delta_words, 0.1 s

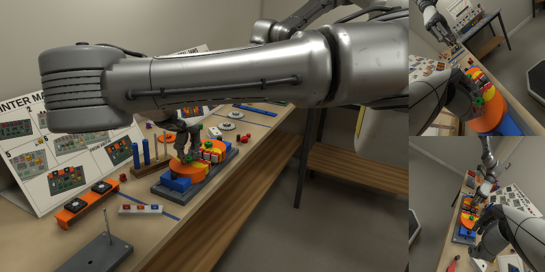R 124 350 961, 0 100 0, -78 0 -62, 34, tips 14 25 134, 25 76 135, 7 76 135, -11 44 71. L -50 453 762, -1 100 0, -59 0 -81, 16, tips 16 -35 134, 26 -67 135, 7 -67 135, -11 -47 60. Base. Camera 533, 0 45 89, 100 0 0

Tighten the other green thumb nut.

R right 0 open 1t500500500i500501500m499500500r500500500 L right 2 near 1 cw 19 close 15t500486496i499508498m500508497r500500500 B500500500
